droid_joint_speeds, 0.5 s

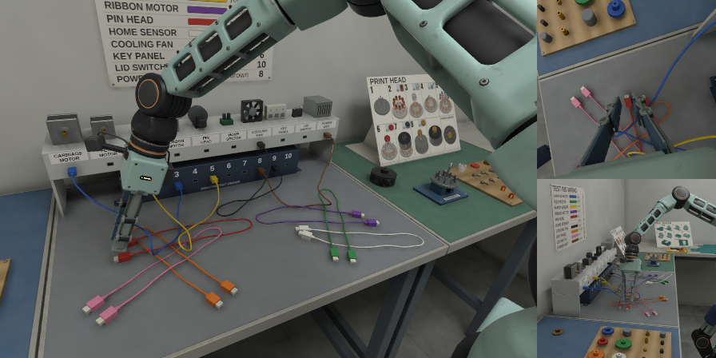R joints 21 58 41 87 -22 37 -57, 616 155 859, 10 37 -93, 97 -25 0, 25. Torso joints 371. Base. Camera 86 258 1263, 66 -58 -49, -63 -77 6

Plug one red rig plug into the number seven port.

[-0.01, 0.08, -0.06, 0.01, -0.04, -0.09, -0.02, 0.82, 0.000, 0.000, 0.000, 0.000]
